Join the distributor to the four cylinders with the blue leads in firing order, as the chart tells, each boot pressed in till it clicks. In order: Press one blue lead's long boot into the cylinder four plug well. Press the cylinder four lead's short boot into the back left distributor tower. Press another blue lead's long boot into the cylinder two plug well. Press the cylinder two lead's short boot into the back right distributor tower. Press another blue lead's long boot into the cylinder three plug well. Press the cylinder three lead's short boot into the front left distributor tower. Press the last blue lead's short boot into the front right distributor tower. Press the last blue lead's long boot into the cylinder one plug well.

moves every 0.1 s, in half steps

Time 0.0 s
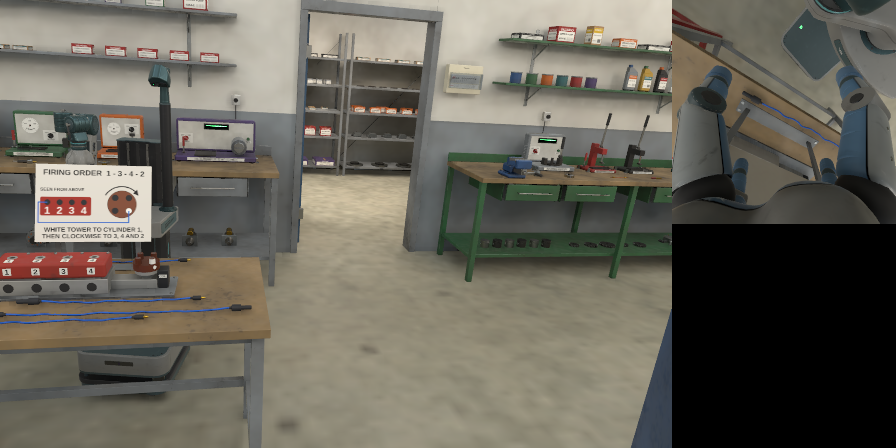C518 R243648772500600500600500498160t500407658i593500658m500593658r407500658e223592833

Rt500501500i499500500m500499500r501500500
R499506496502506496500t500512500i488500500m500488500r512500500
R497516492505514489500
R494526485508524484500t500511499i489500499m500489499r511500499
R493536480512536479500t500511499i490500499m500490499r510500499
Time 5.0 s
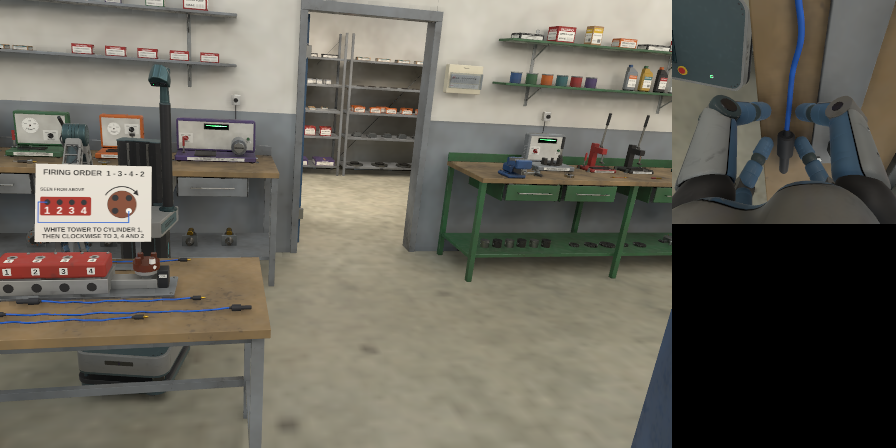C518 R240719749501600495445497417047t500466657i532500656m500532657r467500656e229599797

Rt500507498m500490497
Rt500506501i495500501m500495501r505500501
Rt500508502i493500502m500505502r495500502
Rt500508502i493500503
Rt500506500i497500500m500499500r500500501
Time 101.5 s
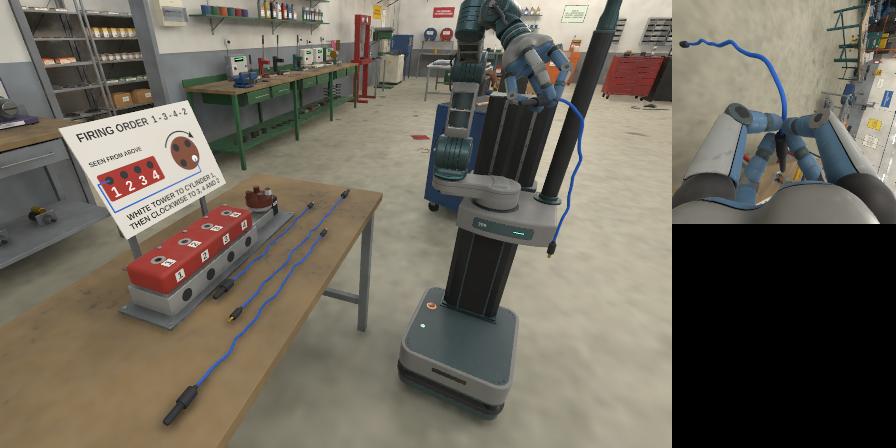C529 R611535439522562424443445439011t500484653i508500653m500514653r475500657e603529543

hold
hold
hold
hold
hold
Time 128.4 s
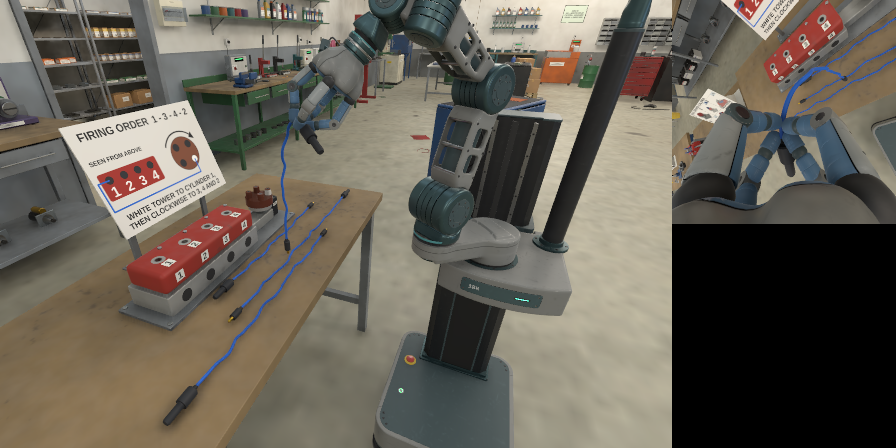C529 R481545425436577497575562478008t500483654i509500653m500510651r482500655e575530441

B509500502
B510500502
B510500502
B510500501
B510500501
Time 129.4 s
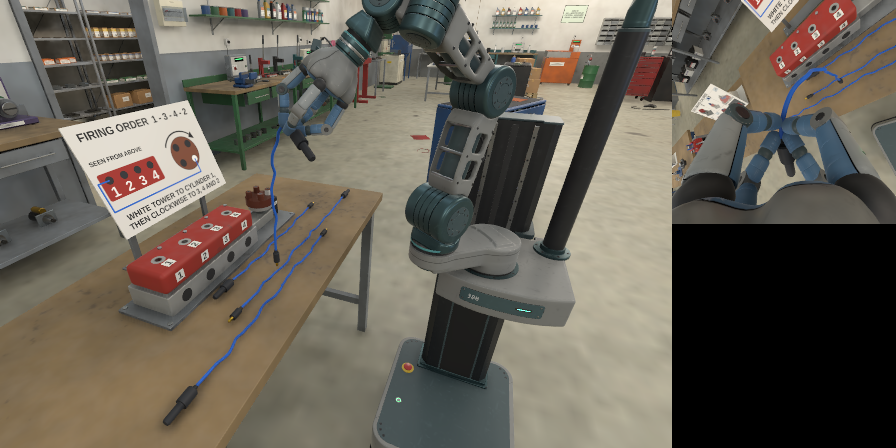C529 R477545415436577496575562479008t500483654i509500653m500510651r482500655e571530431

B505500501
B504500500
hold
hold
B502500500
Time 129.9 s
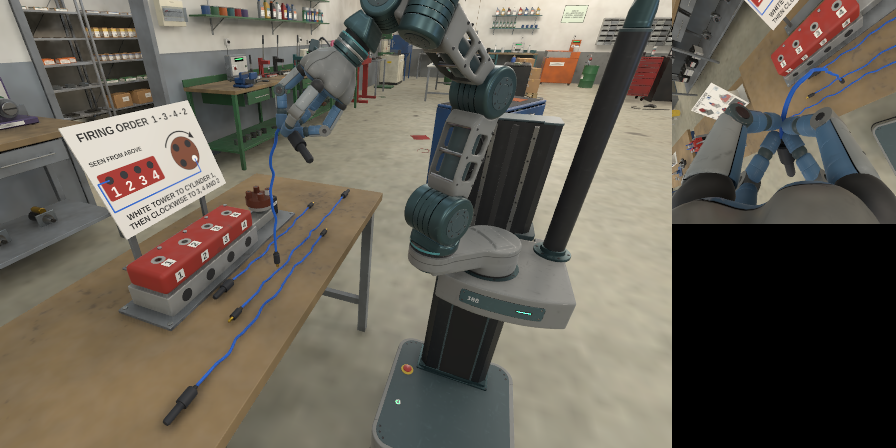C529 R477545413436577496576562479008t500483654i509500653m500510651r482500655e571530430

hold
B501500498
B501500492
R501498503 B503500482
B506500472
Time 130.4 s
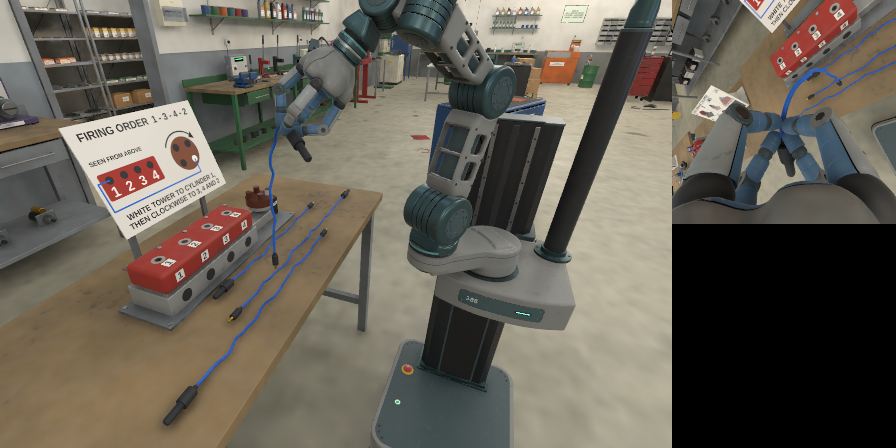C529 R476545415436577497575562477008t500483654i509500653m500510651r482500655e570530429

B507500463
R499500502 B508500455
B510500448
B512499441
B513499435
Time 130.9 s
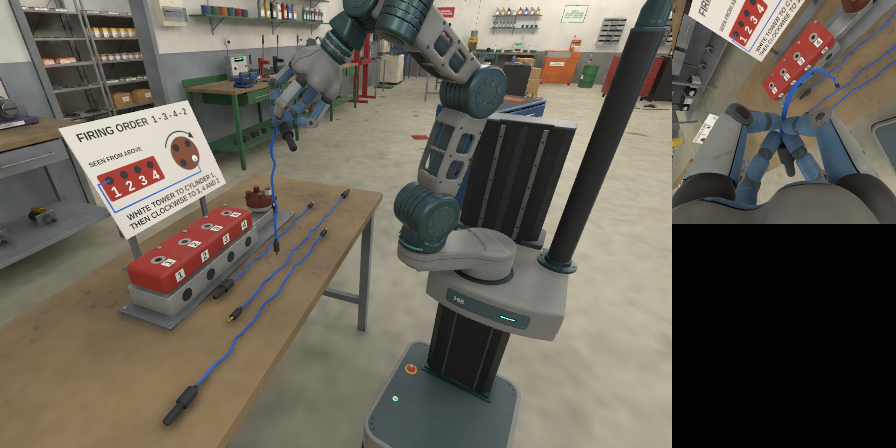C529 R470545434436577509570562464008t500484654i509500653m500510651r482500655e565530431

B513499430
R501500503 B514499426
B515499422
B516499420
B516499419
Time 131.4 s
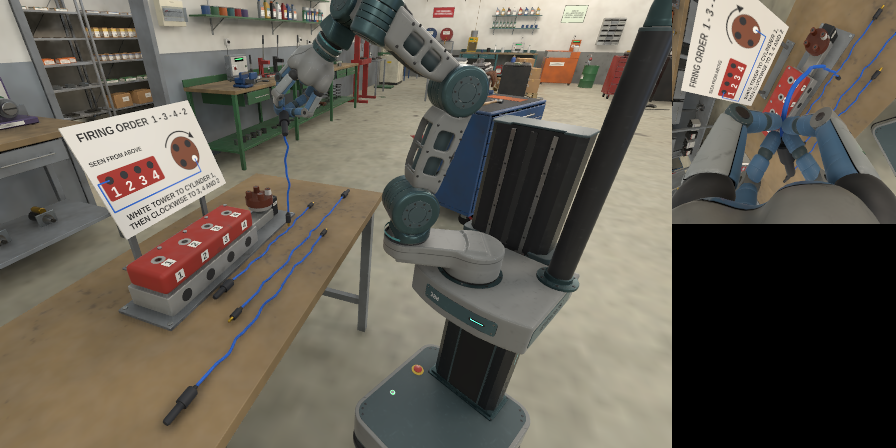C529 R468545464441577526557562446008t500483654i509500653m500510651r482500655e559530435

B516499418
B515499419
B515499421
B514499425
B514499429
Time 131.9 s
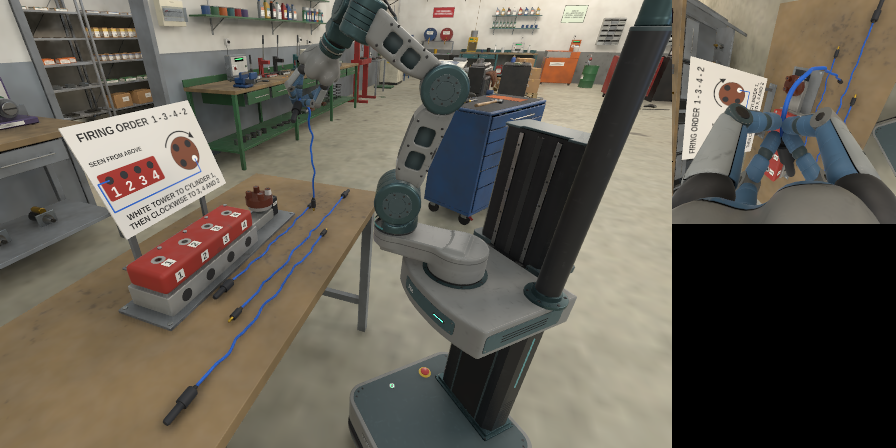C529 R476545496452577542539562432008t500483654i509500653m500510651r482500655e554530441

B513499435
B512499441
B510499448
B508499455
B507499464
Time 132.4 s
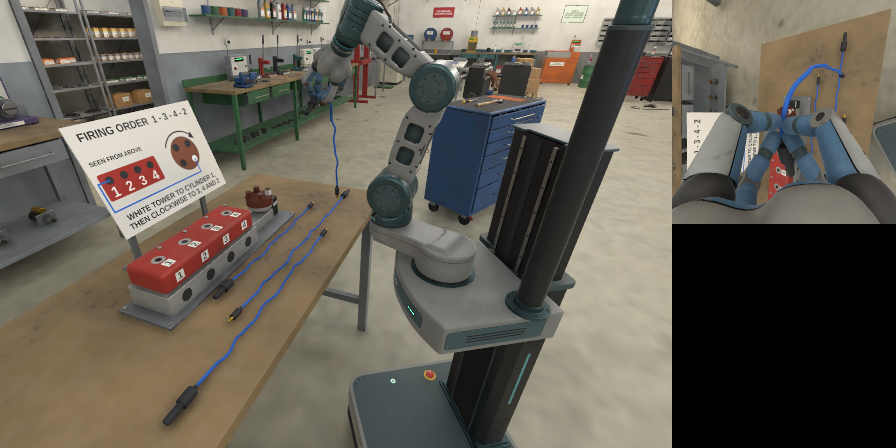C529 R487545517462577552523562425008t500483654i509500653m500510651r482500655e552530446

R498498499 B506499473
B504500482
R499500497 B502500491
hold
hold
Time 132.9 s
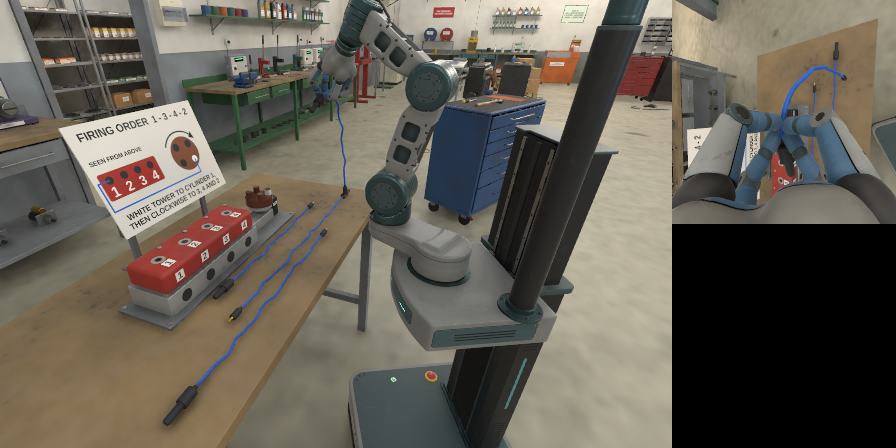C529 R491545522465577554518562424008t500483654i509500653m500510651r482500655e551530448

hold
hold
hold
hold
hold
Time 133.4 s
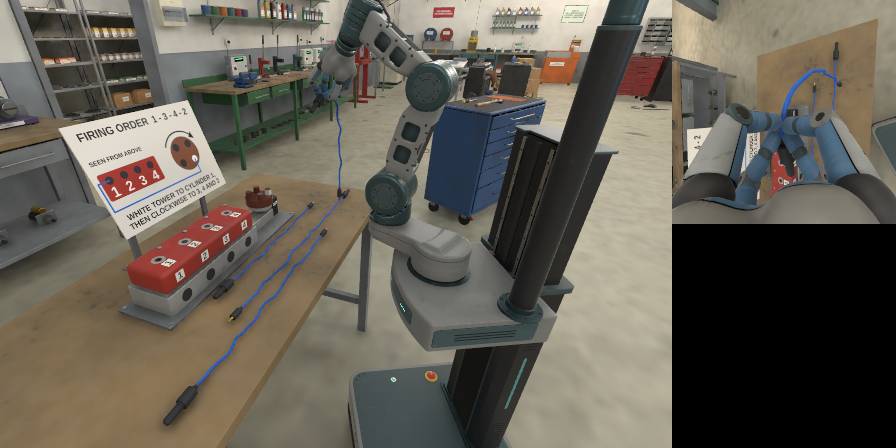C529 R491545522465577554518562424008t500483654i509500653m500510651r482500655e551530448

hold
hold
hold
hold
hold
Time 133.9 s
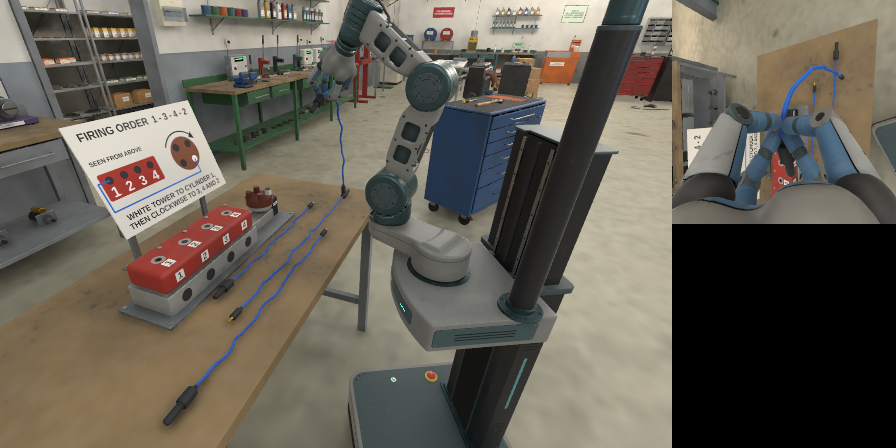C529 R491545522465577554518562424008t500483654i509500653m500510651r482500655e551530448

hold
hold
hold
hold
hold
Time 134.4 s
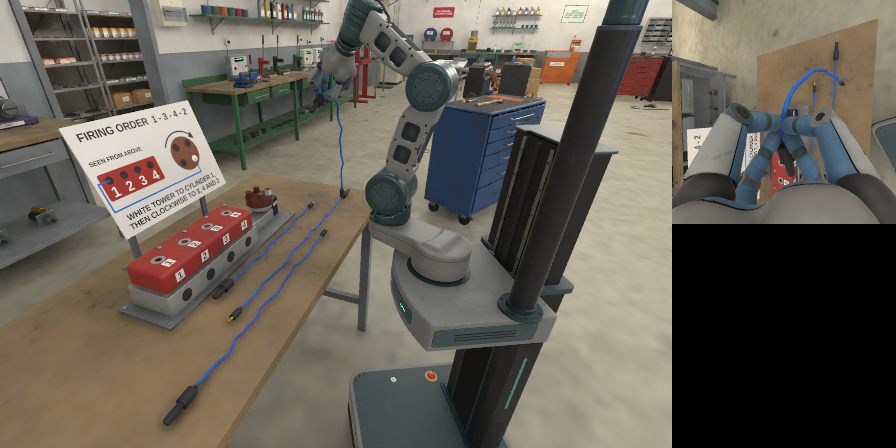C529 R491545522465577554518562424008t500483654i509500653m500510651r482500655e551530448

hold
hold
hold
hold
hold
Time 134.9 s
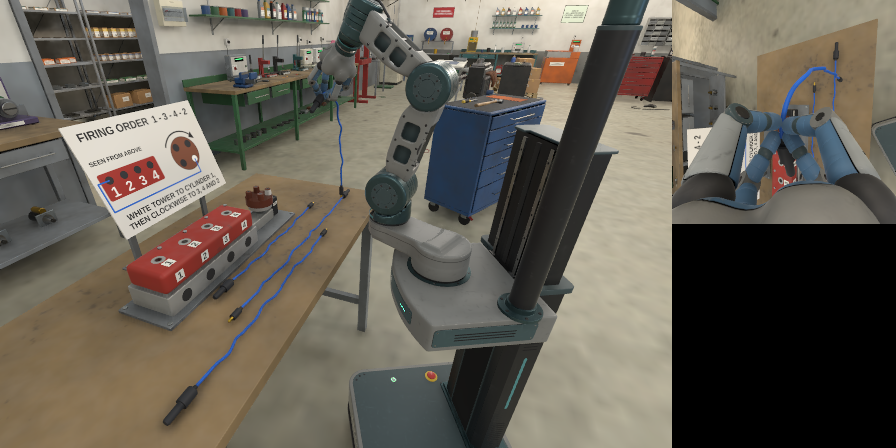C529 R491545522465577554518562424008t500483654i509500653m500510651r482500655e551530448

hold
hold
hold
hold
hold
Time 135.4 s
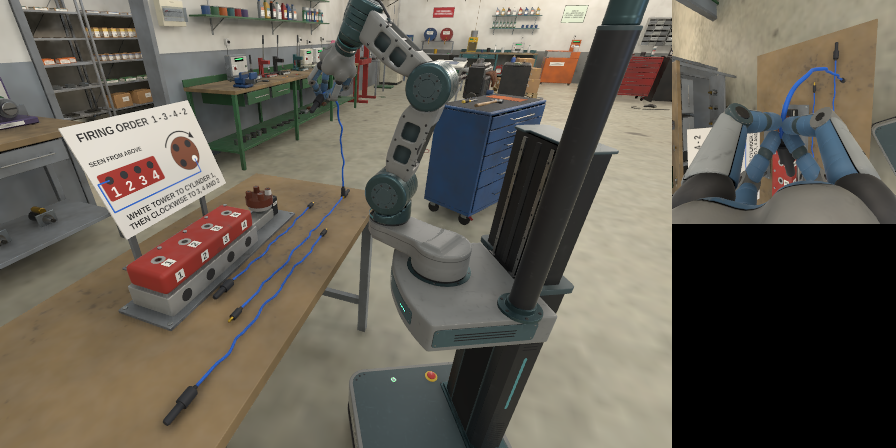C529 R491545522465577554518562424008t500483654i509500653m500510651r482500655e551530448

hold
hold
hold
hold
hold
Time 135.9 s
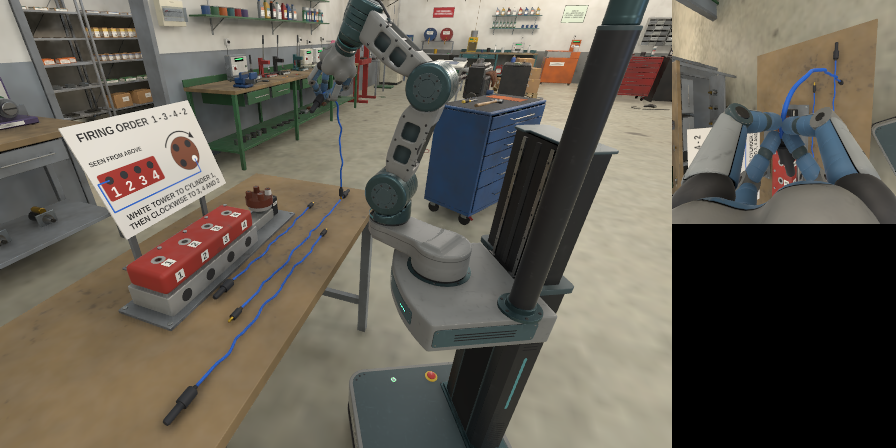C529 R491545522465577554518562424008t500483654i509500653m500510651r482500655e551530448

hold
hold
hold
hold
hold
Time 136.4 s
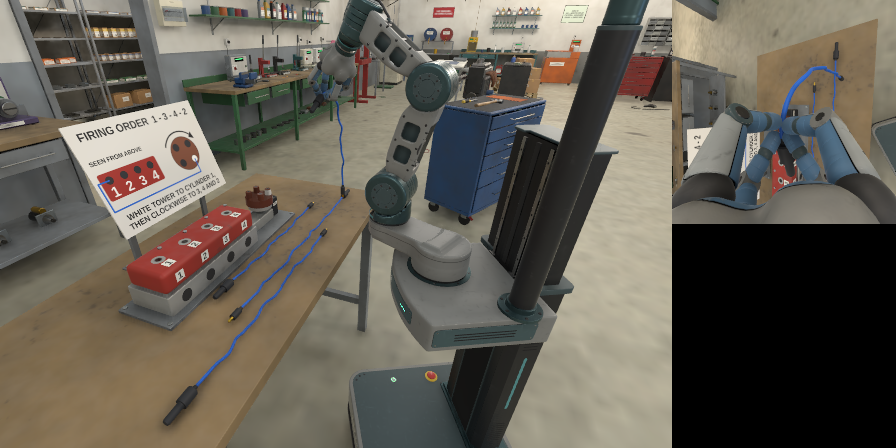C529 R491545522465577554518562424008t500483654i509500653m500510651r482500655e551530448

hold
hold
hold
hold
hold
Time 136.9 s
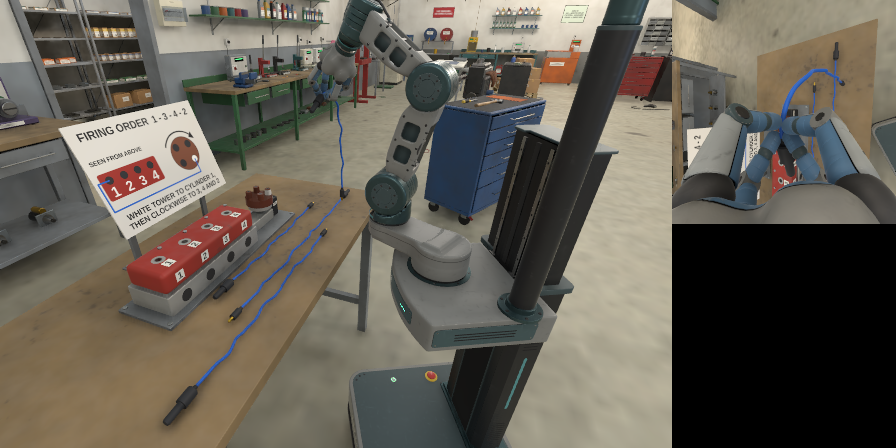C529 R491545522465577554518562424008t500483654i509500653m500510651r482500655e551530448

hold
hold
hold
hold
hold
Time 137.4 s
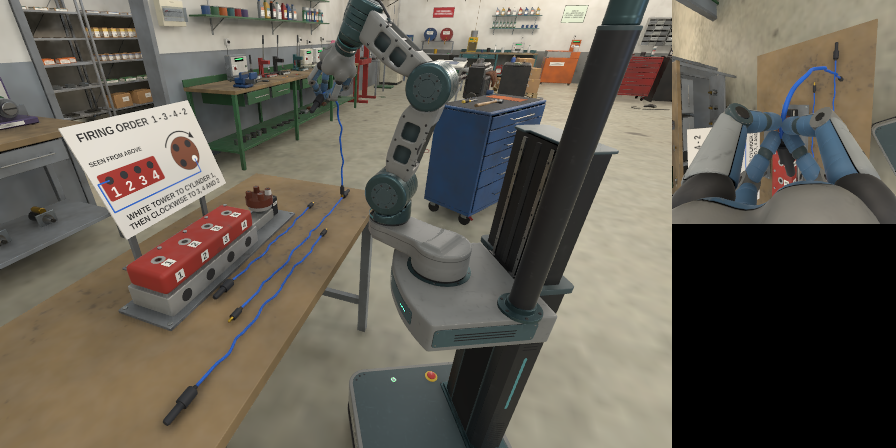C529 R491545522465577554518562424008t500483654i509500653m500510651r482500655e551530448

hold
hold
hold
hold
hold
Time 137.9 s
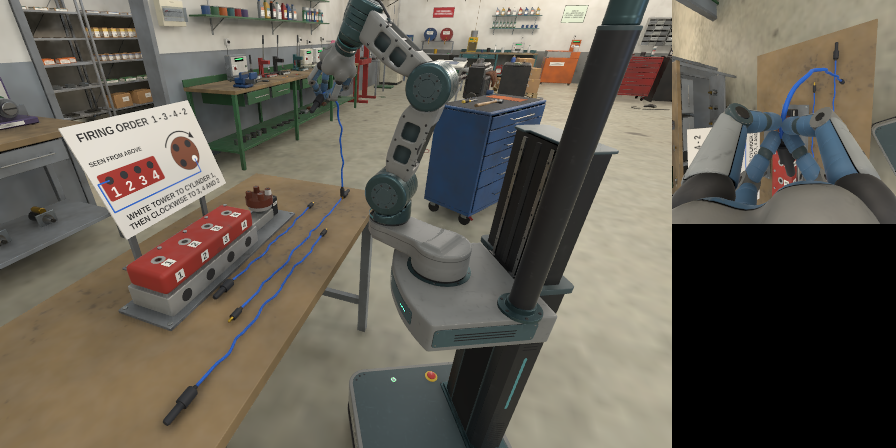C529 R491545522465577554518562424008t500483654i509500653m500510651r482500655e551530448

hold
hold
R493506501500494494500
R487512506502488486500
R477520508505480476500
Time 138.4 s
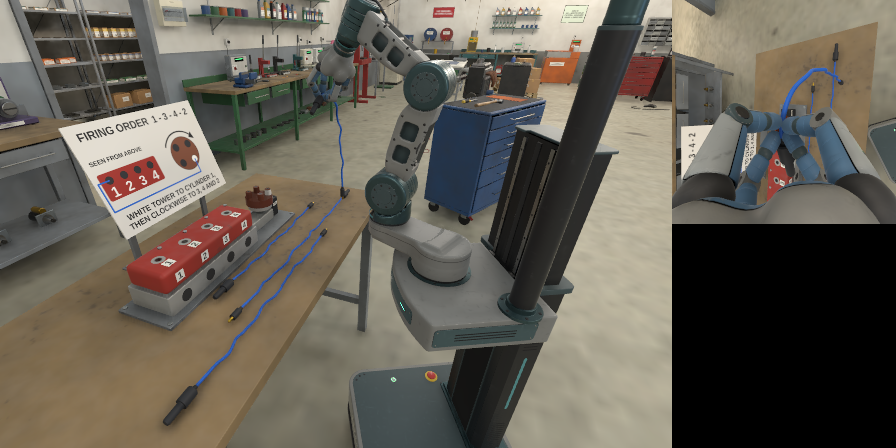C529 R490546522467578553525561425008t500483654i509500653m500510651r482500655e548530448

R470526510507474466500
R462532513508468458500
R454540512509462452500
R450554501507458451500
R448566483502460453500
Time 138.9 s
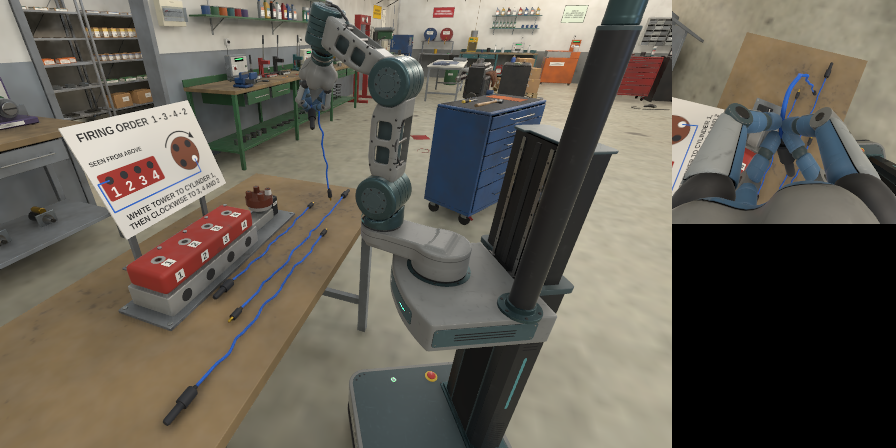C529 R480556524481585550566548443008t500483654i509500653m500510651r482500655e529528447

R451574461497466464500
R454576443493472474500
R460576434490478481500m500474481
R461576432490480483500
R462580435487480484500
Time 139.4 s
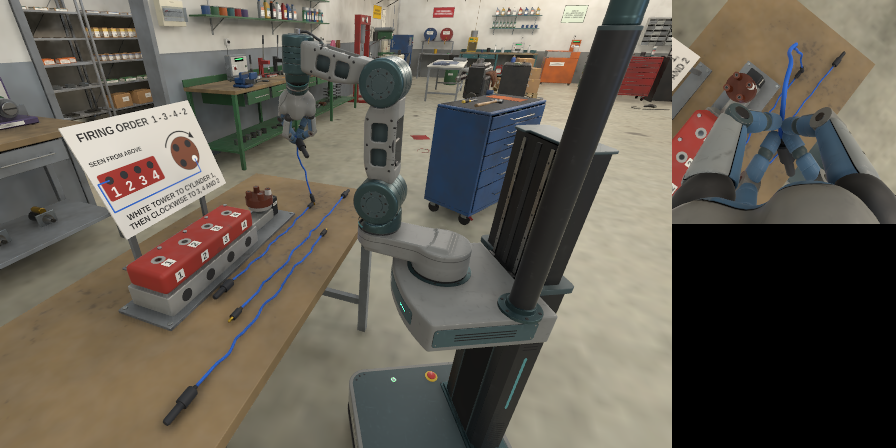C529 R468576510492591542588526461008t500483654i509500653m500510651r482500655e525528445

R465580436486480488500
R468584440482480491500
R469586442480480492500
R472588446476482495500
R476590447476484497500r533500476
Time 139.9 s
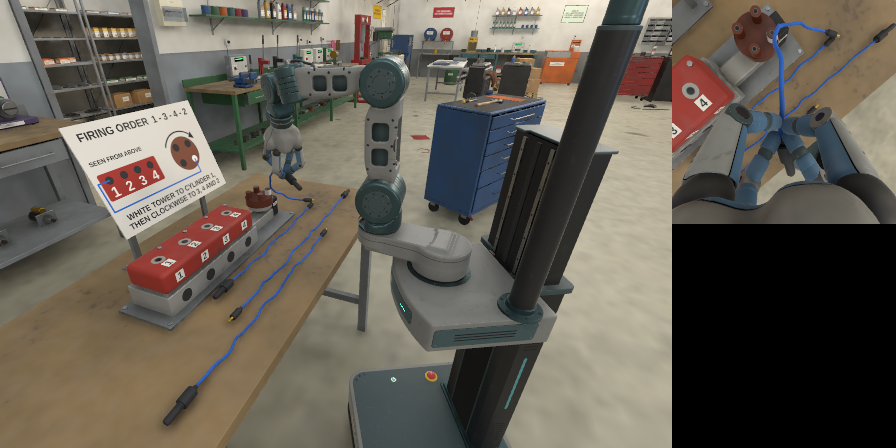C529 R460599494496596526596511474008t500483654i509500653m500510651r482500655e524528446

R477590445476484497500
R476590447478482495500
R476594452480484496500
R479596457481488499500
R482600465485492500500
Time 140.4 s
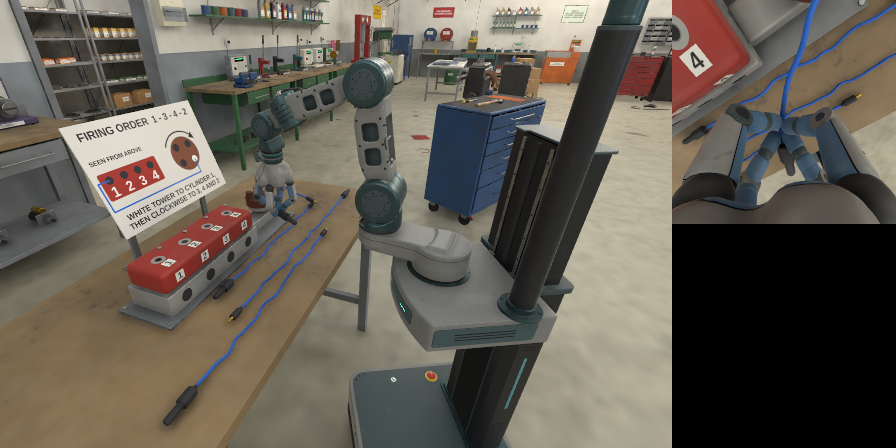C529 R454624480499600508599502487007t500484654i509500653m500510651r482500655e515529450

R483600472491494501500
R487594478
R492584484
R494566489
R495550491e471514514
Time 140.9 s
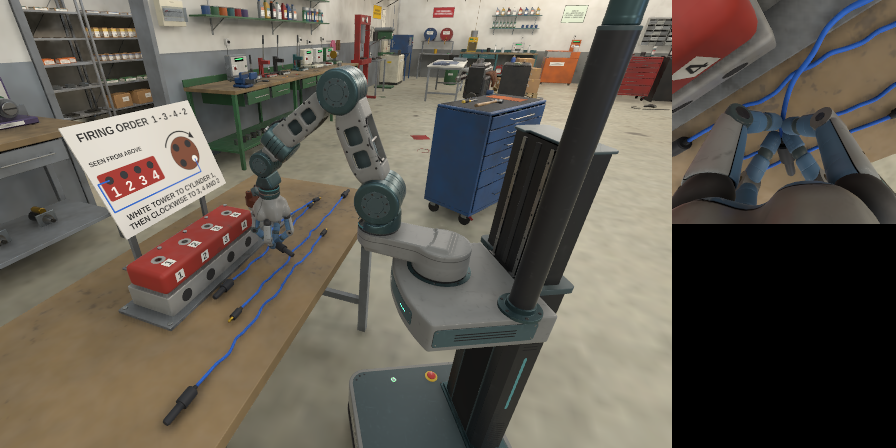C529 R451648474499600504599501489007t500484654i509500653m500510651r482500655e501533453

R496536494
R499528497
R499516497
Rt500517490i479500484m500480487r527500482
Rt500512494i486500491m500488493r519500489
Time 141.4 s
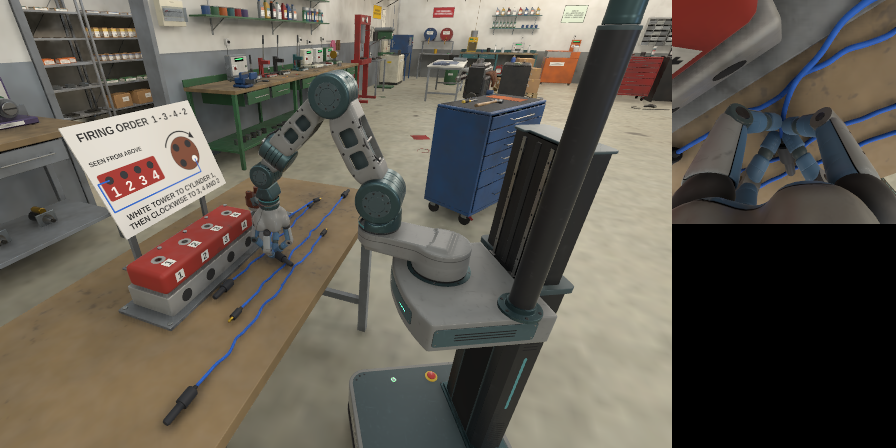C529 R450654473498600504599502489007t500484654i509500653m500510651r482500655e497535454

Rt500508497i492500495m500494497r513500493
hold
Rt500506497i495500496m500496498r511500494
Rt500496500i507500500m500507502r500500498
Rt500486503i520500504m500520506r488500502
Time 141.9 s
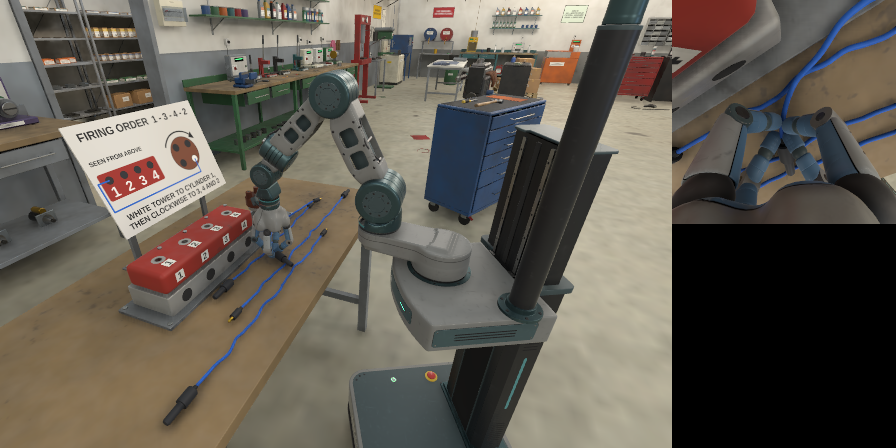C529 R450654473498600504599502489008t500483654i510500653m500511651r482500655e498535454

Rt500482503i525500505m500524506r484500503
Rt500483503i525500505m500524505r483500503
Rt500493501i513500502m500515502r491500501
Ri504500500m500505500r497500500
Rt500501500m500499500
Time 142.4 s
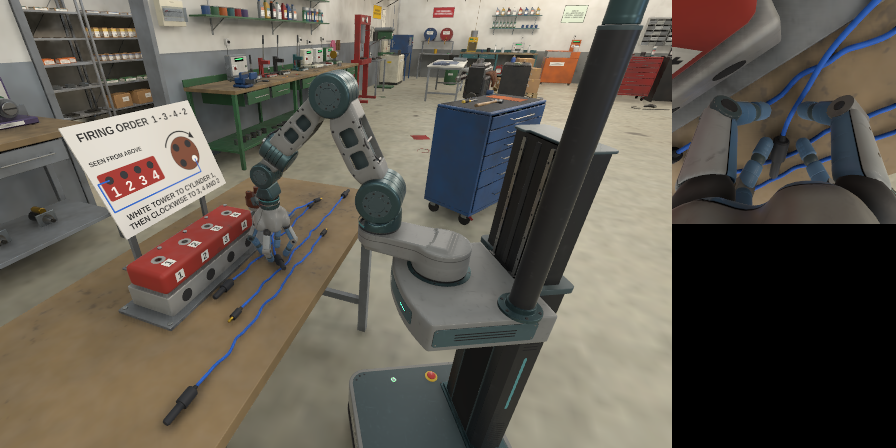C529 R450654473498600504599502489054t500464658i536500658m500538658r465500657e498535454

hold
Ri499500500
hold
hold
hold
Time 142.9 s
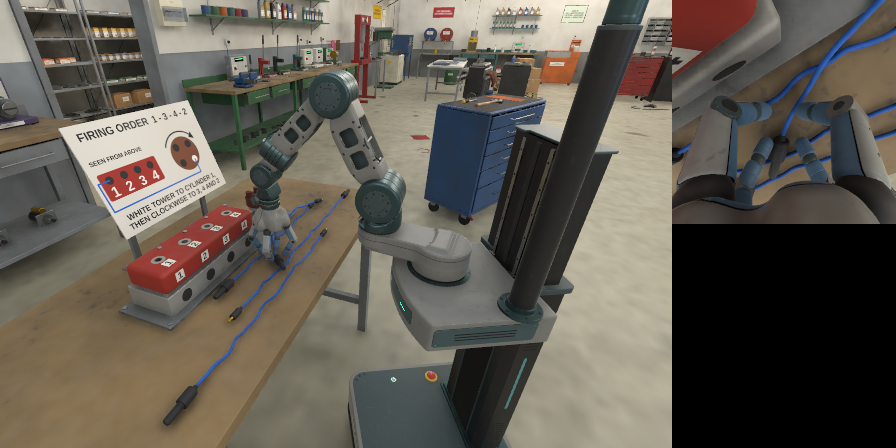C529 R450654473498600504599502489051t500465658i535500657m500535657r465500657e498535454

hold
hold
R502502494t500503500i498500500m500498500r502500500
R504502491t500503499i496500499m500496499r504500499
R503504486t500510496i486500495m500486495r514500495
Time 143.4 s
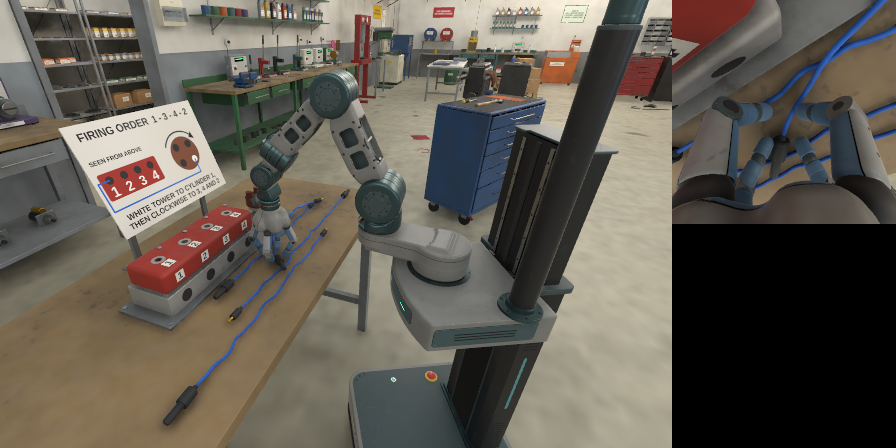C529 R451654472498600504599502489047t500467657i534500657m500534657r467500657e498535454

R503506486t500516493i476500490m500476490r523500490
R503506486t500514494i478500490m500478490r522500490
R504504491t500507498i488500495m500485494r516500494
R502504494t500488506i518500508m500509504r493500504
Ri525500511m500512505r491500504
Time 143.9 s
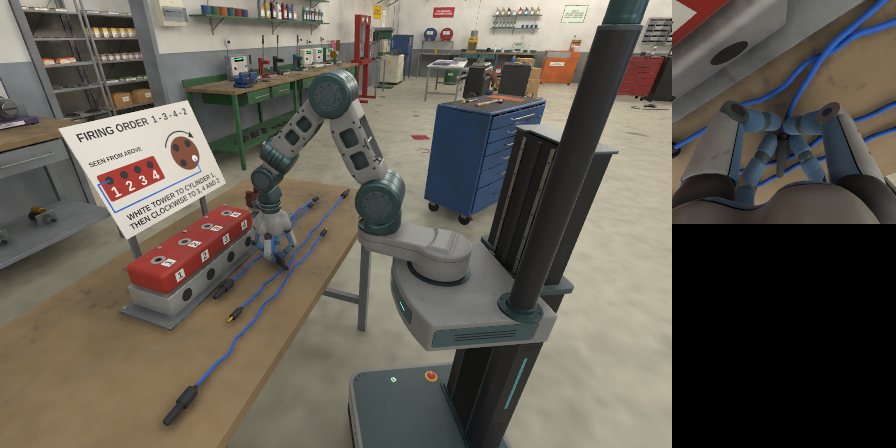C529 R451655470498600504599502489024t500480653i514500650m500523654r475500655e497535453

Ri528500510m500513505r490500504
Ri515500504m500507502
Ri500500499m500501500r498500501
Rt500509500i484500498m500489499r510500500
Rt500512500m500486499r513500500
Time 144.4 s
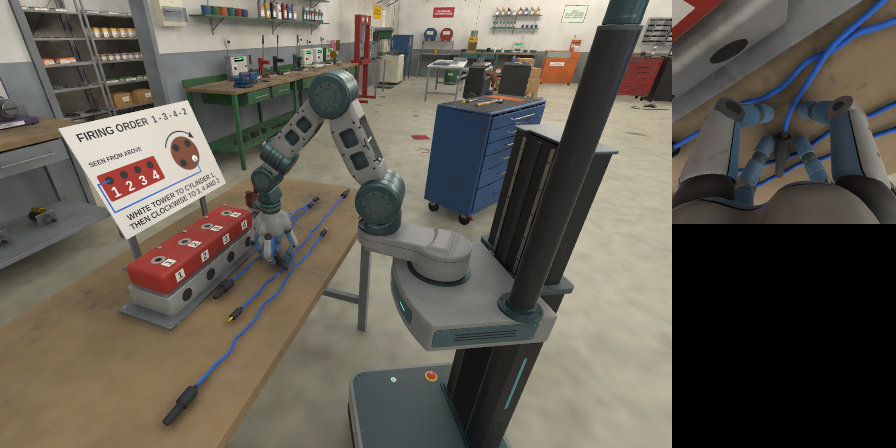C529 R452655469498600504599502489042t500471658i534500658m500532658r469500658e497535453

Rt500512500i486500499m500487500r513500500
Rt500505500i494500500m500500499r500500499
Rt500503500i494500500r500500498
Rt500501499i497500498m500493497r508500497
Rt500506497i490500495m500485495r517500494
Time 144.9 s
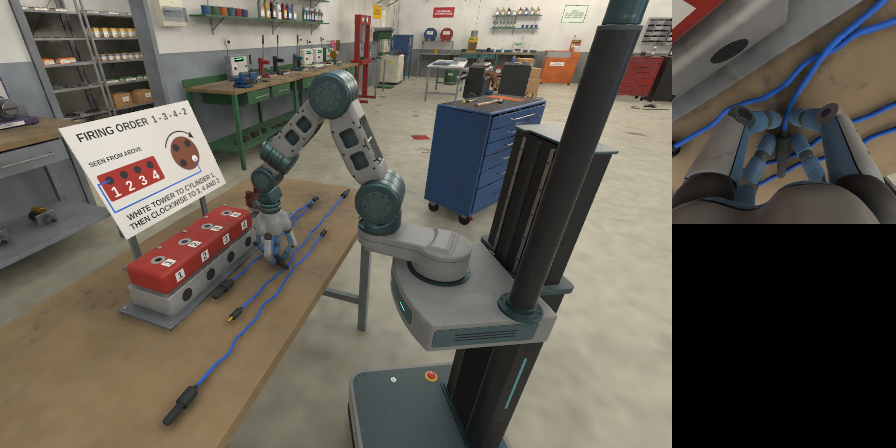C529 R452655469498600504599502489025t500482657i522500658m500526658r472500658e497535453

Rt500513493i480500489m500475489r528500488
Rt500518489i471500482m500466481r537500479
Rt500517490m500466480r537500479
R500500500500500500500t500514492i476500485m500468482r534500481
Rt500513492m500470482r532500481
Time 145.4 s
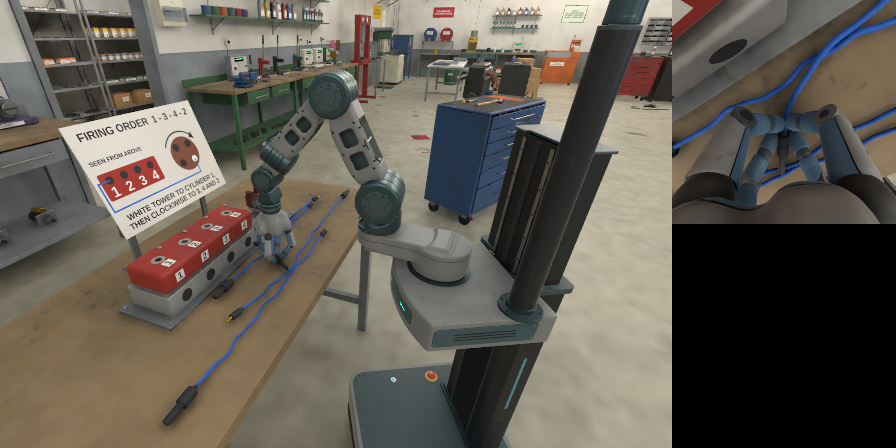C529 R452655469498600504599502489013t500488654i516500655m500520657r478500658e497535453

Rt500513493i478500487m500472484r530500483
R498500499t500512493i479500487m500473484r529500483
Rm500473485
Rt500511493i480500488m500474485r528500484
hold
Rt500511494m500474486
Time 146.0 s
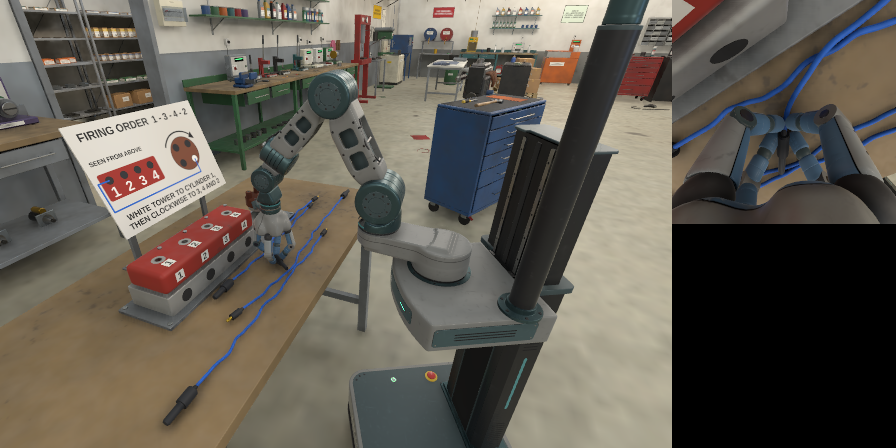C529 R452655469498600504599502489013t500488654i515500655m500520657r478500658e497535453

hold
hold
R500486500
R500470500501500503500i481500489m500475486r527500485
R497454501503494510500
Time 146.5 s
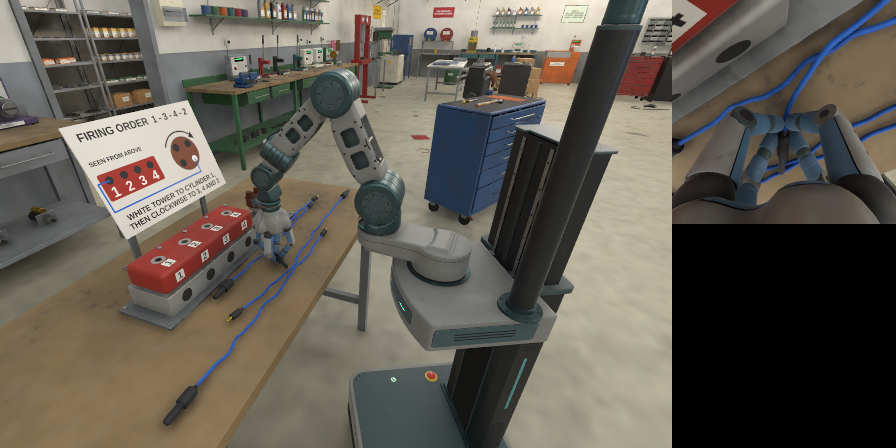C529 R452653469498600504599503489013t500488655i515500655m500520657r478500658e499534452

R494444504502488516500t500510494i482500489
R493438506503482525500m500476486
R491436507505476535500i482500490
R488438508507472542500
R487440510510468545500i482500489m500475486
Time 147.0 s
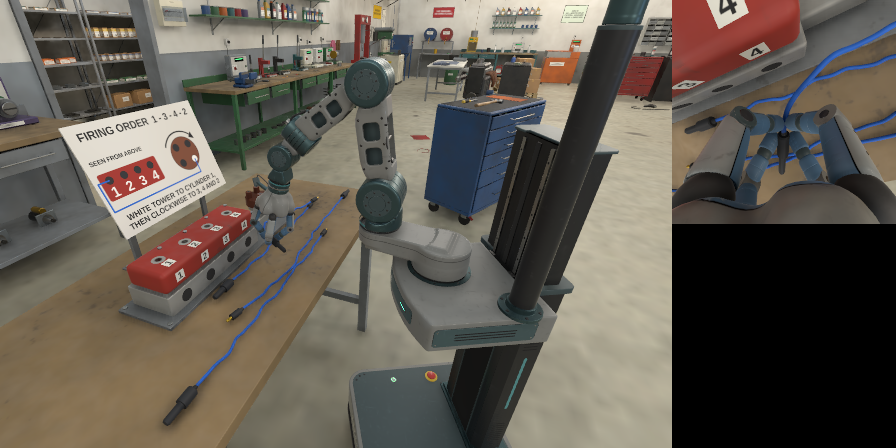C529 R449637470472596505596528507014t500488655i515500655m500520657r478500658e519528449

R485442511511468548500t500511494
R485446511513470548500e582500516
R487456510511478541500e571502542
R492468510509484532500e556500553
R493474506507488526500e541500547
